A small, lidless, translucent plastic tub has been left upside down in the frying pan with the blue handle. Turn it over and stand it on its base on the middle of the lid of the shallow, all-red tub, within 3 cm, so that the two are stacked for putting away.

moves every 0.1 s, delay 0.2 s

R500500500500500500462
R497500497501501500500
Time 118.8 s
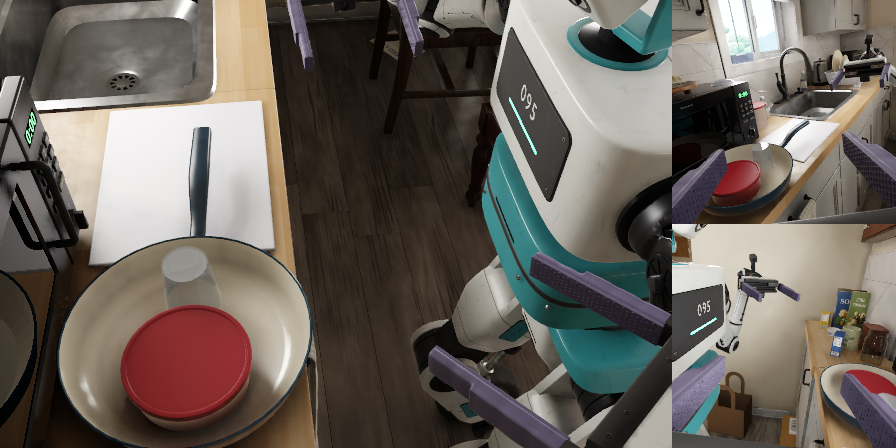C548 R512624433518519403402506482128e548662526 L535619334431514571571499570128e600681298

R492501491503503499500
R486501484505507498500
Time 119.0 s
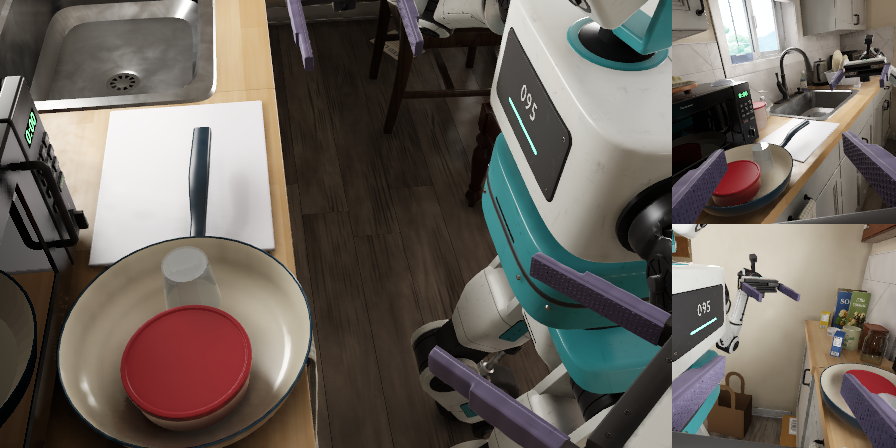C548 R511624432518519403402506483128e547661526 L535619334431514571571499570128e600681298

R481502479506509498500
R477503474508511498500
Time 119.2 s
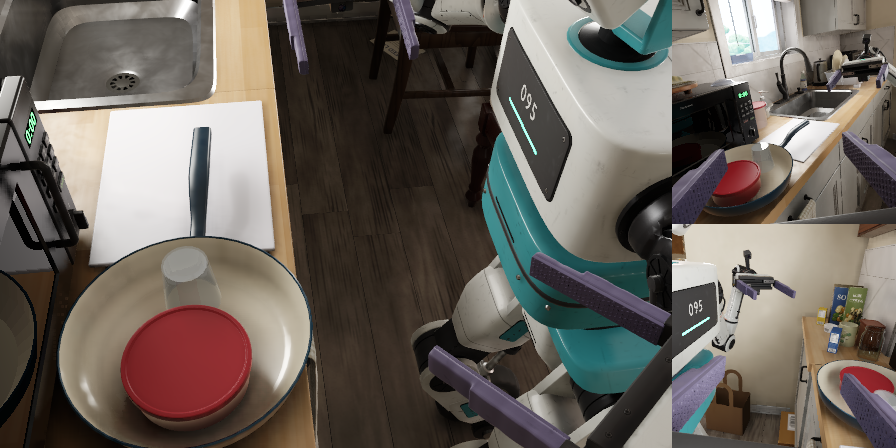C548 R507624428512524404401508489098e545658527 L535619334431514571571499570128e600681298

R473504471509513497500
R471505470510514497500
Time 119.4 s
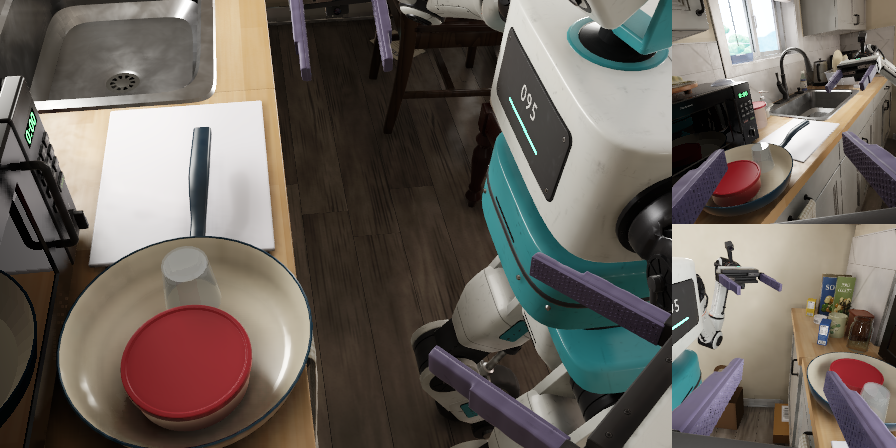C548 R504625423507528404401510495090e541654528 L535619335431514571571499570128e600681298

R472506470510514497500
R472508470510514497500
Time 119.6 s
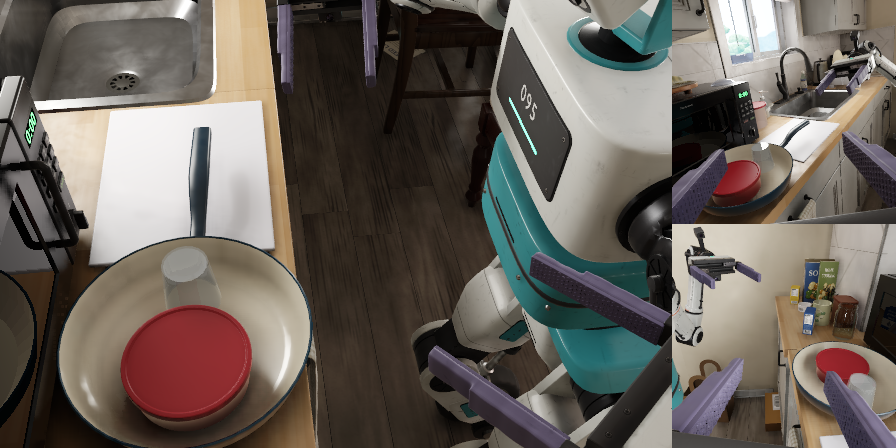C548 R496626415497537407401513509090e534648527 L535619334431514571571499570128e600681298

R473509471509514497500
R473510473509514497500
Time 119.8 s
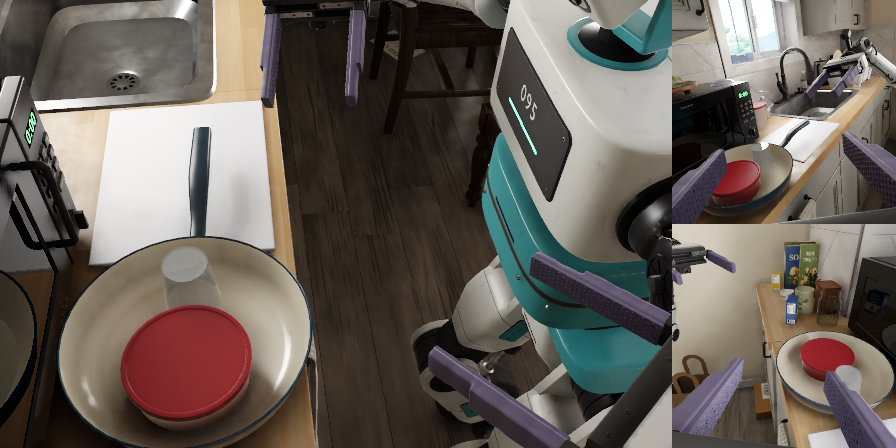C548 R492628410491543410402514517090e527645523 L535619334431514571571499570128e600681298

R474511474510514497500
R475511475511514497500
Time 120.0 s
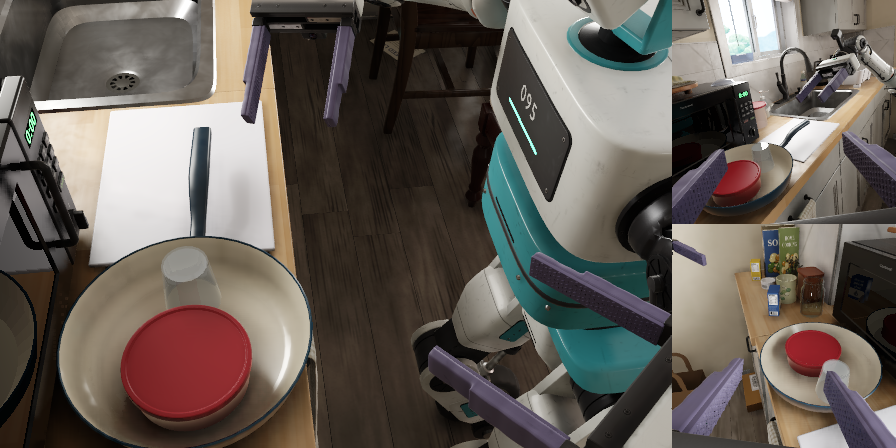C548 R486630404483549415405515527090e519642517 L535619334431514571571499570128e600681298

R476512476511514497500
R477514478510514497500
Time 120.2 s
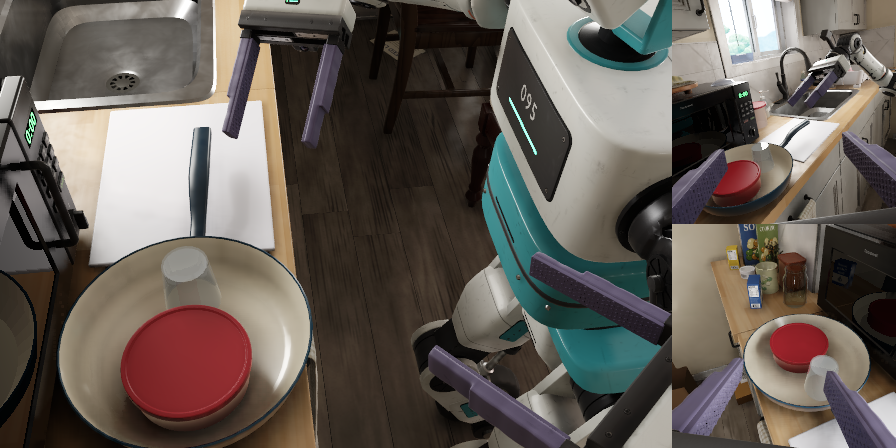C548 R479633397474558423410514540090e512639510 L535619334431514571571499570128e600681298

R478515480510515497500
R479515482510515497500
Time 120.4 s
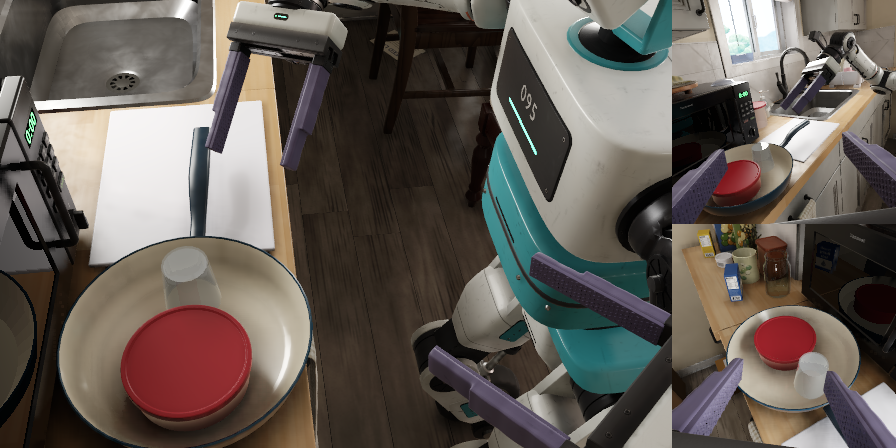C548 R476635394470563428413513548090e506636503 L535619334431514571571499570128e600681298

R481516483511514497500
R483517486511513496500
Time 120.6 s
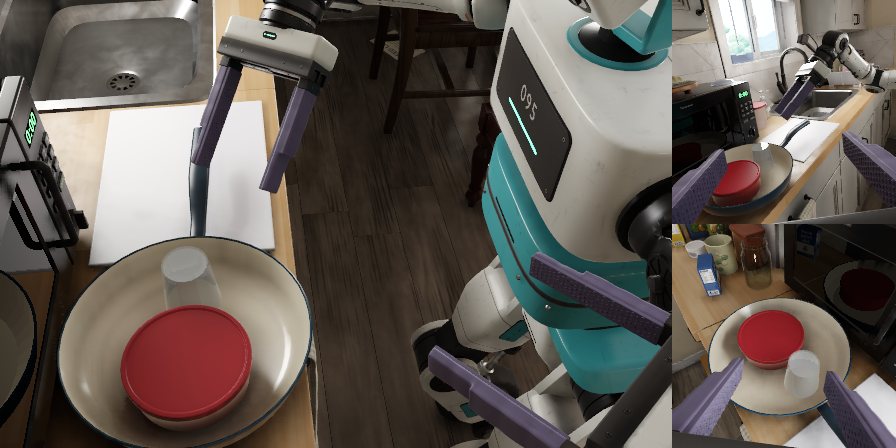C548 R471639390464569437419511558090e502633495 L535619334431514571571499570128e600681298

R484517488510514496500
R486516491509513497500
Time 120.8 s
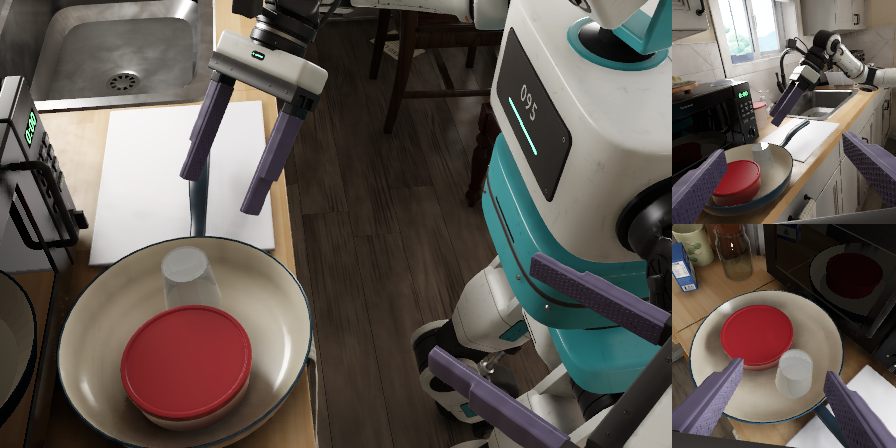C548 R467642386461575447426508567090e499629487 L535619334431514571571499570128e600681298

R490514494508511498500
R493510497507508499500
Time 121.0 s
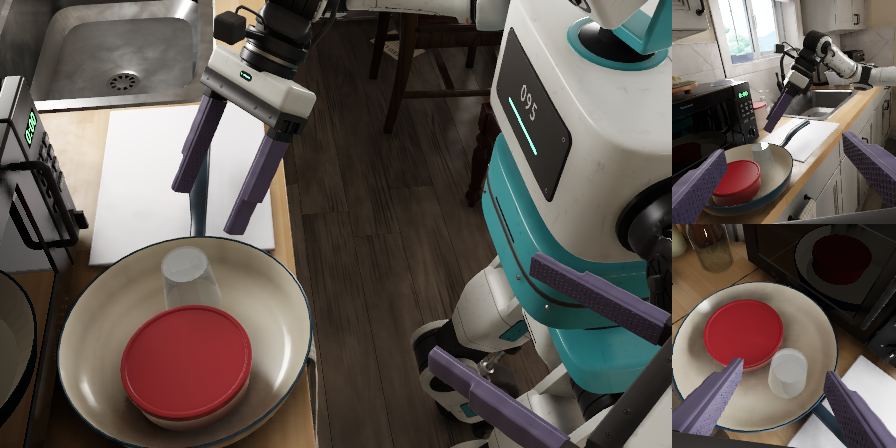C548 R464646384458580457433505574090e497627480 L535619334431514571571499570128e600681298

R495507499505506499500
R497504499
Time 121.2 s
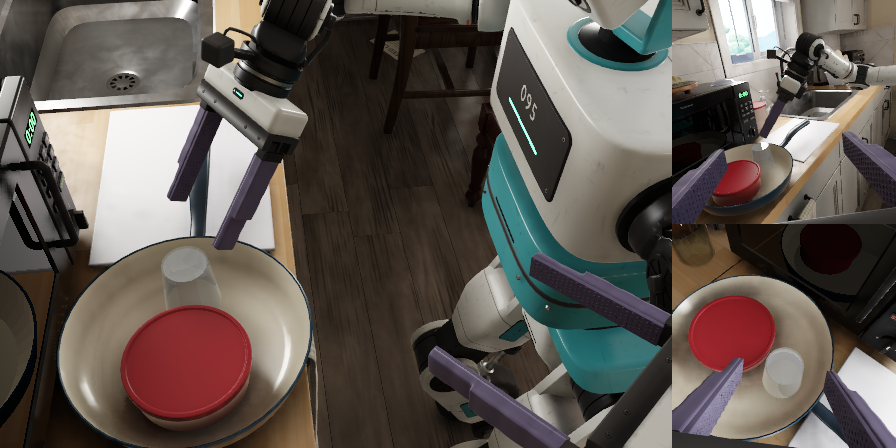C548 R463648383456582464438501579090e496625475 L535619334431514571571499570128e600681298

R499502500501501500500
hold
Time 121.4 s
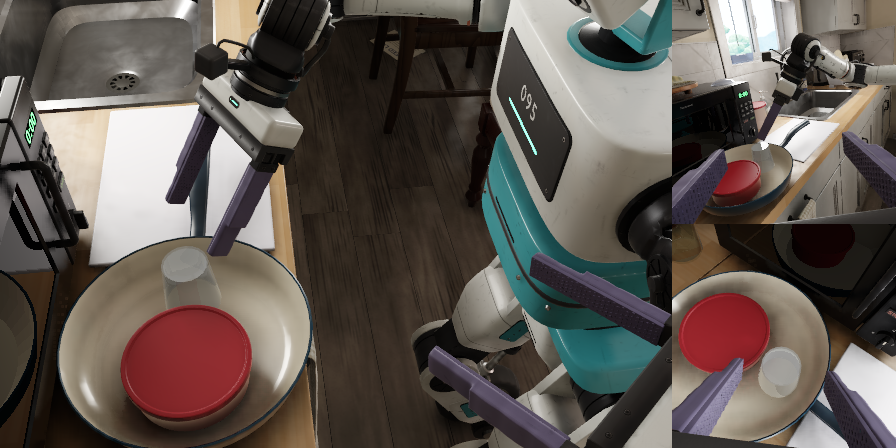C548 R462649383456583467440500580090e495625474 L535619334431514571571499570128e600681298

hold
R500501499
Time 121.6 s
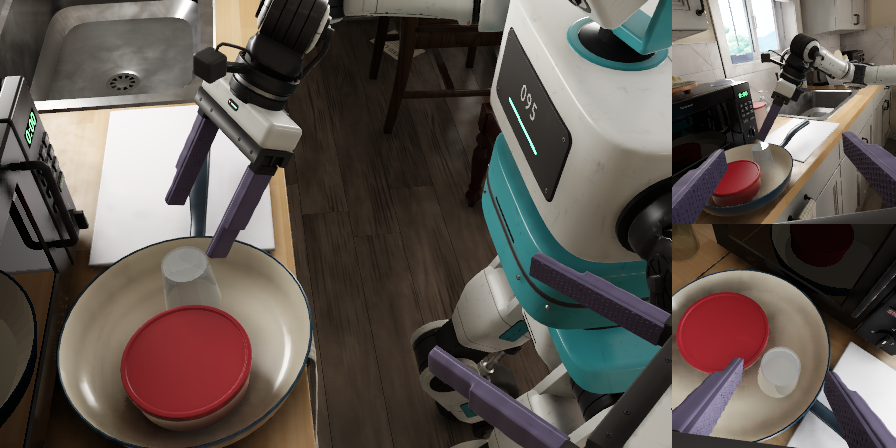C548 R462650383455583468441500580090e495625473 L535619334431514571571499570128e600681298

R499507497
R497514495
R494521493
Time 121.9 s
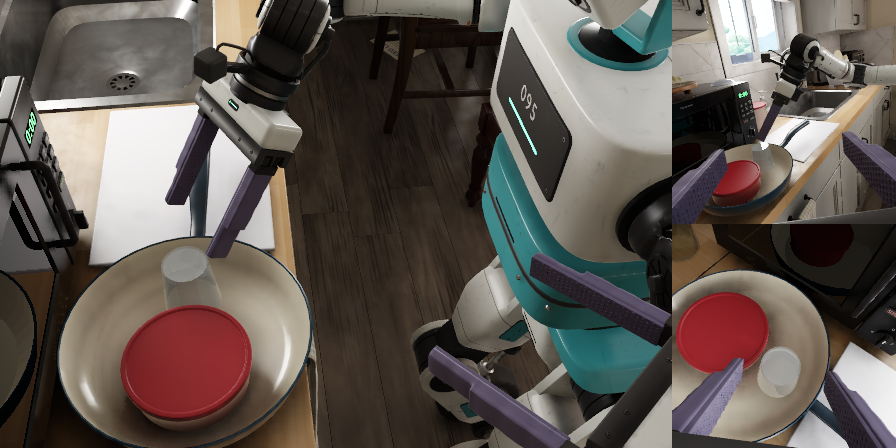C548 R462650383455583467441500580090e495625473 L535619334431514571571499570128e600681298

R492525492
R492524492499500500500
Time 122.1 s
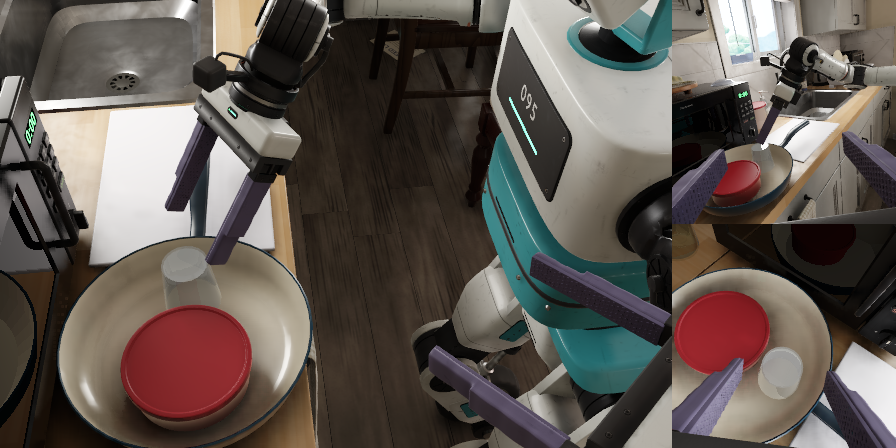C548 R460655381455583468441500581090e495627473 L535619334431514571571499570128e600681298

R493520493
R494513495
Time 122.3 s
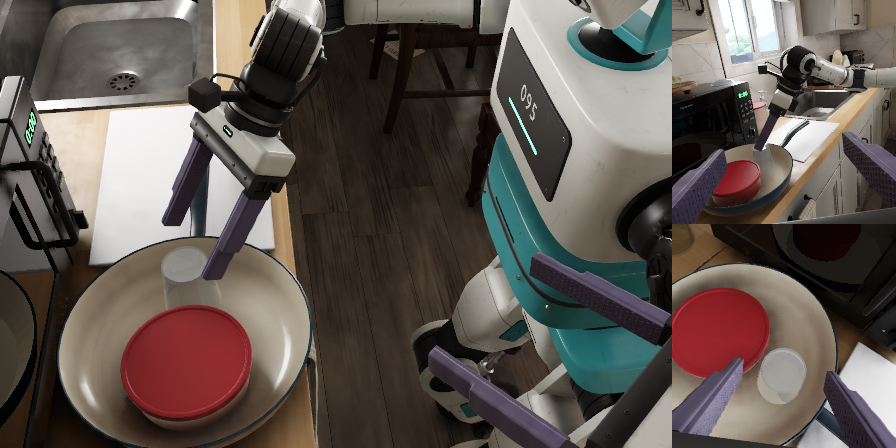C548 R459659380455583467441500581090e496630472 L535619334431514571571499570128e600681298

R496508497
R498504498
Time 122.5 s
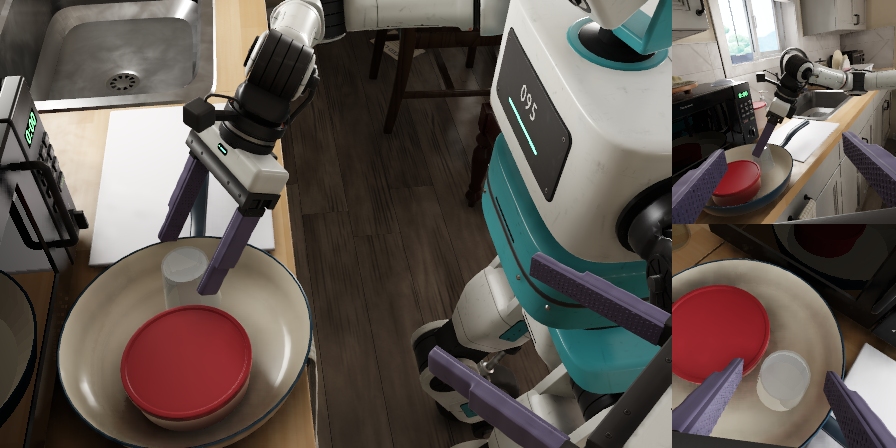C548 R457664378455583467441500581090e496632471 L535619334431514571571499570128e600681298

hold
hold
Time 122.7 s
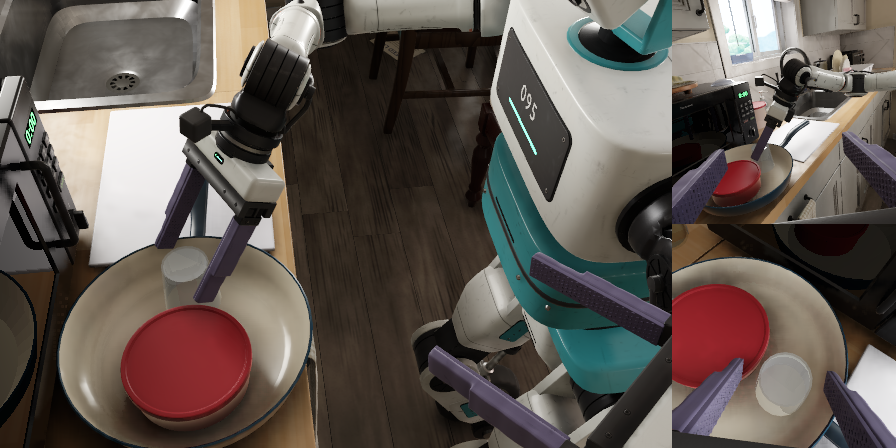C548 R457665378455583467441500581090e496632471 L535619334431514571571499570128e600681298

R500500500500500500461 L500500500500500500472
hold
hold
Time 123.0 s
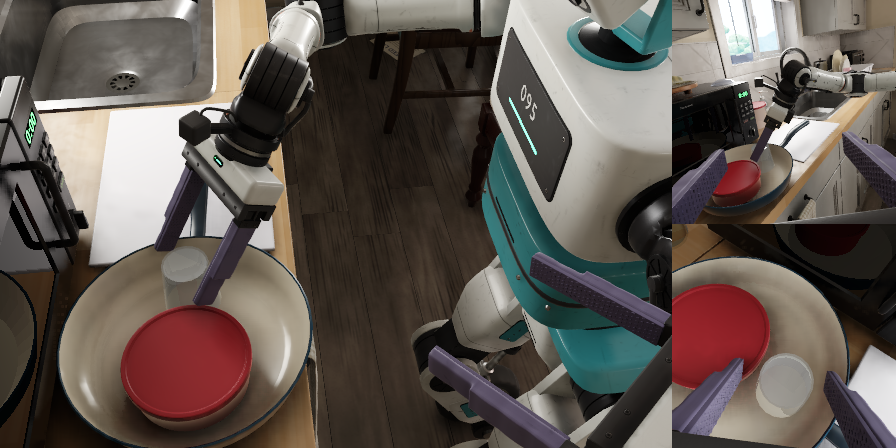C548 R457665378455583467441500580090e496632471 L535619334431514571571499570128e600681298

hold
hold
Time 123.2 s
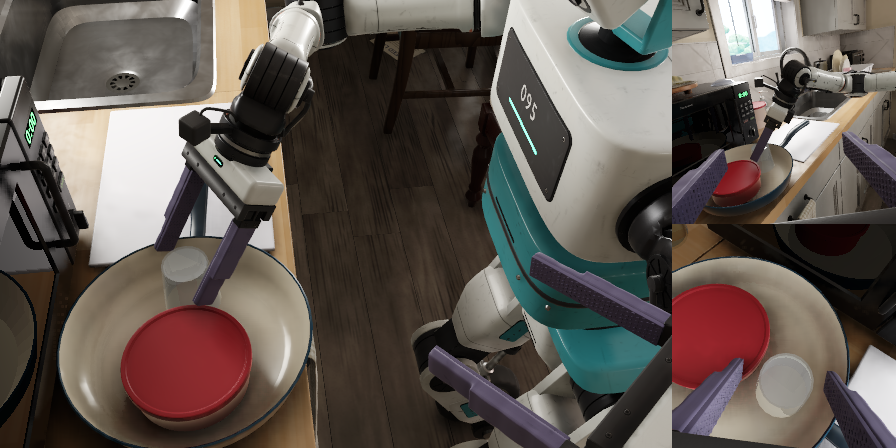C548 R457665378455583467441500581065e496632471 L535619334431514571571499570113e600681298

hold
R500498501 L499500500
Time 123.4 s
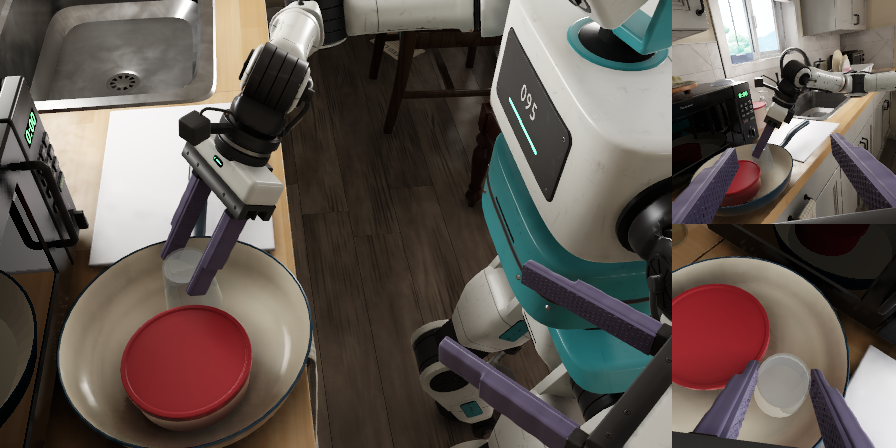C548 R457665378455583467441500581055e496632471 L535619334431514571571499570100e600681298

R500491502 L495501500502500498500
R500482503 L490502500504499495500
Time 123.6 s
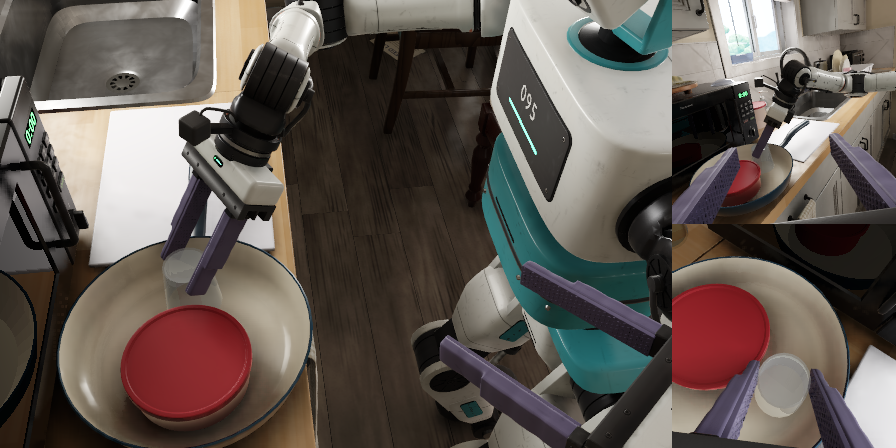C548 R457664378455583467441500581055e496632471 L534619334431514571571499570100e600681298

R500473503498500499500 L484503499507499492500
R499467503496502497500 L479503499509498491500
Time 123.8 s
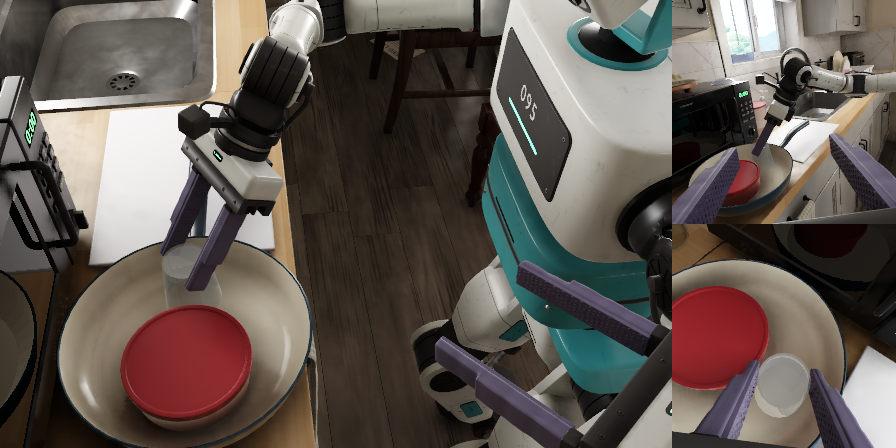C548 R457659379456583466441501580055e496630471 L532619334431515571571493570100e600681298

R499470502491504494500 L474505499511498489500
R500478501487505493500 L472505499512498488500
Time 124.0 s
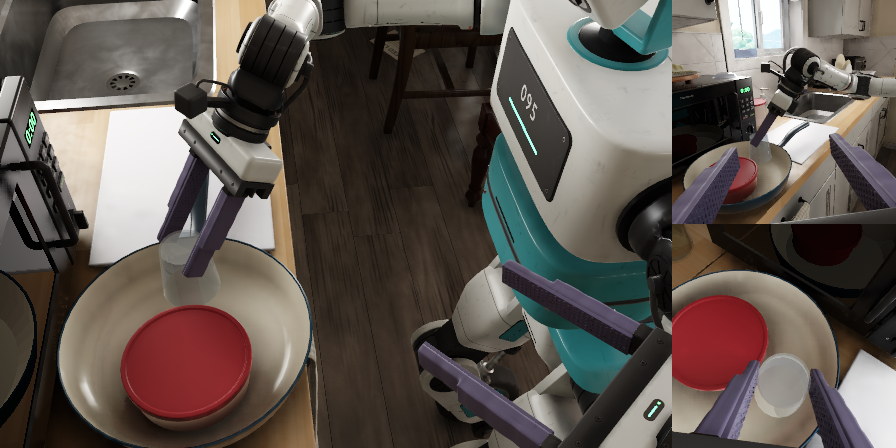C548 R456654379457583465442504581055e495627472 L528620334431514571570485570100e601680296

R499485501485505492500 L471505500512498487500
R499488501485505492500 L471506500512497487500
